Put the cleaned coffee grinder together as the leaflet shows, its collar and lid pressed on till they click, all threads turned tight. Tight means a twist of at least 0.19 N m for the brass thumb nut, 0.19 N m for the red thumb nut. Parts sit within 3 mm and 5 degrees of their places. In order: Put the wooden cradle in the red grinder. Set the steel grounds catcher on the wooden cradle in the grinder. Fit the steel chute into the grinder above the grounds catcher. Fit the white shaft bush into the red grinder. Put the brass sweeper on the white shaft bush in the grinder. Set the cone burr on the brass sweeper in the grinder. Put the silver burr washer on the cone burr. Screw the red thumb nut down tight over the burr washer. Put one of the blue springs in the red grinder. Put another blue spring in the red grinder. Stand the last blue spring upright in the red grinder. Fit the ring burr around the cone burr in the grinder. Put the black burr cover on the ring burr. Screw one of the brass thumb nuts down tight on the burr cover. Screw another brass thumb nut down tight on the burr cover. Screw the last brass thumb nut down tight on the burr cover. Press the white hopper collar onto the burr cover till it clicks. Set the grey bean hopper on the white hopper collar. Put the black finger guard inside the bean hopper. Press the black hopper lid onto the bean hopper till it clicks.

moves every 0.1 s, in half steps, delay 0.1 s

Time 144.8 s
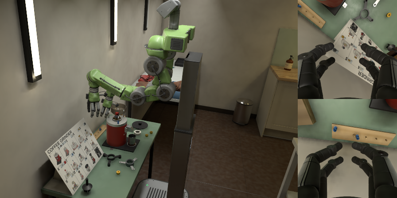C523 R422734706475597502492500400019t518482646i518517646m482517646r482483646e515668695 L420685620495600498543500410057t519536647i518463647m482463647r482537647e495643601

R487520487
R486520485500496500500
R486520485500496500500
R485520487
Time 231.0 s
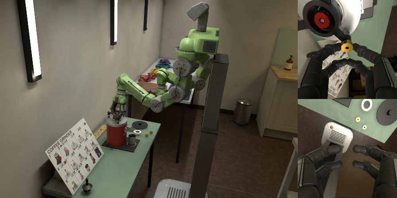C523 R531694676500600500482500598020t519482631i518518630m482518630r482482630e601651702 L456700643487596476587500450019t519517647i518482646m482494642r482506642e527661619

L494500508500614502500t500488495i500518493m500504498r500496498
L496498509502620502500t500489496i500517494m500503499r500497499
L500498510502620500500i500516494m500501499r500498499
L503500512500620500500t500490497i500515495m500501500r500499500
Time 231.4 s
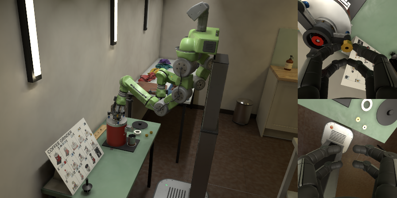C523 R531694676500600499482501598020t519482631i518518630m482518630r482482630e601651702 L454700646474596494524500403019t518516647i518481647m482494643r482506643e533665614

L505500513500620502500t500491497
L509500510500620502500i500514495m500501500r500501500
L510498510502620500500t500492497i500512496m500499500r500501500
L512500508500620500500t500493498i500511497m500498501r500502501
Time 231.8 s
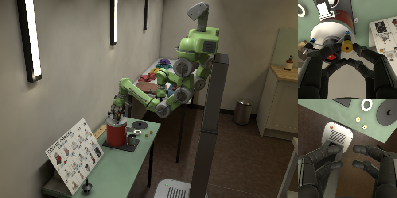C523 R531694676500600500482500598020t519482631i518518630m482518630r482482630e601651702 L455700649477596516442500418019t518517647i518482647m482493643r482507643e536665610

L513500505500620500500i500510497m500497501r500503501
L517500502500620500500r500502501
L516500500502620500500
L516500496502620500500t500493497i500509497r500501500
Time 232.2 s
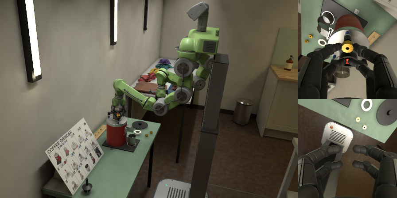C523 R531694676500600500482500598020t519482631i518518630m482518630r482482630e601651702 L458700651497596527400499491019t518517648i518482647m482490644r482510644e531662609

L515500493500620500500i500508497m500498500
L514500491500620500500r500501500
L512498489498618500500t500491496i500511496m500502499r500498499
L509498488498620500500t500487495i500516494m500508497r500493497
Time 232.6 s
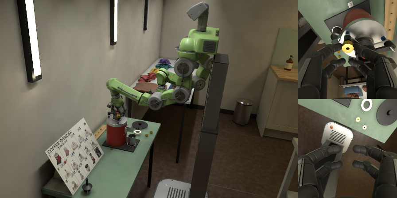C523 R531694676500600500482500598020t519482631i518518630m482518630r482482630e601651702 L461700650519596520428500570020t518518647i518482647m482489644r482511644e522654611

L507500486500620500500t500482493i500522491m500514494r500486494
L505498487500620500500t500481492i500523490m500513494r500487494
L503498485500618500500m500510495r500490495
L501498485500618500500t500484494i500520492m500507497r500493497
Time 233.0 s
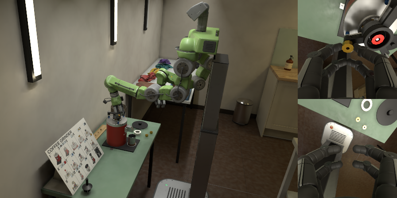C523 R531694676500600500482500598020t519482631i518518630m482518630r482482630e601651702 L462700646527596498506500600018t518517647i518483646m482494642r482506642e516642616

L497498486500620502500t500485495i500518493m500506498r500495498
L495498487500614502500t500489496i500513495m500504498r500496498
L498498490500576500500t500496498i500505498m500502499r500498499
L501500494500534500500t500500499i500499500m500500499r500500499
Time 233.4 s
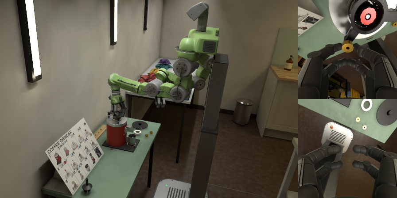C523 R531694676500600499482501598020t519482631i518518630m482518630r482482630e601651702 L461700644517596479577500564019t518517647i518483647m482494643r482506642e518635620

L502500498500504500500t500501500m500499500r500501500
L502500500500486500500t500502500i500499500m500498500r500502500
L505498503500446500500t500502500i500498500m500498500r500502500
L508498506500404500500t500503500i500497500m500497500r500503500
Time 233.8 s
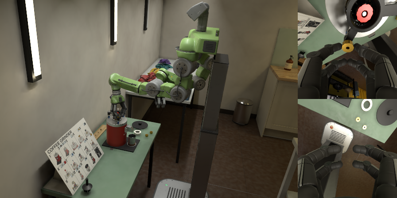C523 R531694676500600500482500598020t519482631i518518630m482518630r482482630e601651702 L461700643518596479577500564023t518520647i518481647m482492643r482508642e518635621

L507498511500382500500i500498500m500495501r500505501
L507500511500378500500t500501500m500493502r500507502
L505498511500378500500t500499500m500492503r500508503
L503498512500378500500m500493503r500507503
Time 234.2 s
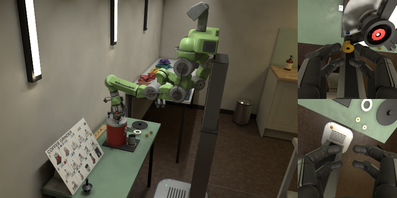C523 R531694676500600499482501598020t519482631i518518630m482518630r482482630e601651702 L462700646527596498504501600027t518522647i518479647m482486644r482513644e516640618

L498498511500380500500m500495502r500506502
L496498509502380500500m500497501
L494500508502378500500
L491500506500378500500
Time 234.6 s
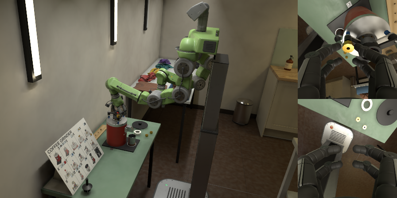C523 R531694676500600500482500598020t519482631i518518630m482518630r482482630e601651702 L461700649518596520426500567026t518521647i518479647m482481646r482520646e520651612

L489500505500378498500m500499500
L488498503500378500500t500500499
L489498498500378500500
L491498496500378500500
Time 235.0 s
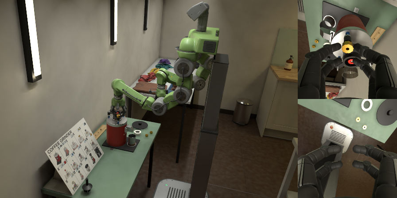C523 R531694676500600500482500598020t519482631i518518630m482518630r482482630e601651702 L458700650496596527401500486026t518521647i518479647m482480646r482520646e529661609

L490500494500378500500
L492500492500378500500
L493498489500378500500
L497498488500378500500
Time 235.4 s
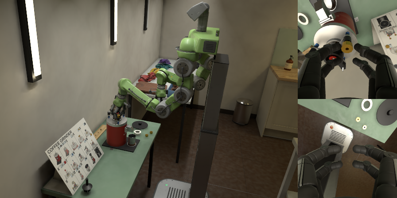C523 R531694676500600500482500598020t519482631i518518630m482518630r482482630e601651702 L455700649477596514447500415026t518521646i518479647m482479646r482520646e535666609

L499500488500378500500
L503500485500378500500
L505498487500378500500
L508500488500378500500
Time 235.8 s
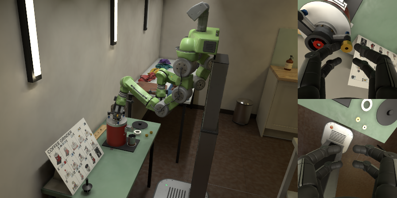C523 R531694676500600500482500598020t519482631i518518630m482518630r482482630e601651702 L455700645474596491531500405027t518521646i518479647m482479646r482520646e534666613

L510500490500378500500
L512498491500380498500
L513498495500380498500
L512498497500386500500
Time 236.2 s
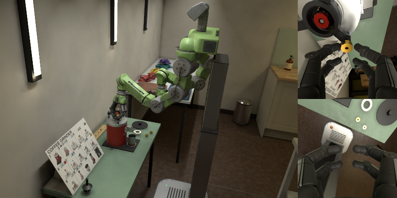C523 R531694676500600500482500598020t519482631i518518630m482518630r482482630e601651702 L457700643490596475593500463027t518521646i518478647m482479646r482520646e527662619

L510498498500424500500
L507498496500466500500t500498500i500504499m500502500r500498500
Lt500496500i500506499m500504500r500496500
L502498500500498500500i500505500
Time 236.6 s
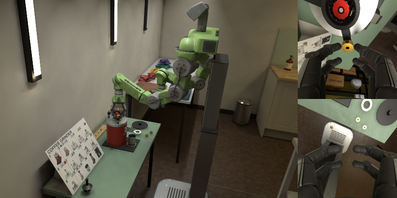C523 R531694676500600500482500598020t519482631i518518630m482518630r482482630e601651702 L459700642502596472600500509024t518520646i518480647m482480646r482520646e522657621

L502498500t500496500i500499500m500504500r500496500
Lt500498499i500505498m500504499r500496499
Lt500492496i500514494m500512495r500489495
Lt500487494i500523490m500519491r500482491
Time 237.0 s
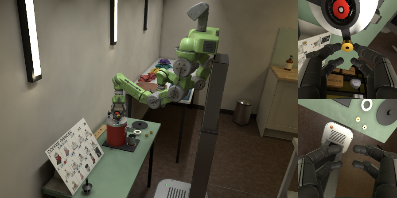C523 R531694676500600500482500598020t519482631i518518630m482518630r482482630e601651702 L459700642503596472600500509020t518518646i518481646m482485646r482515646e522656621

Lt500486494i500523490m500517492r500483492
Lt500485494i500523490
Li500523491r500490496
hold
Lm500510496
hold
L502498500500508500500
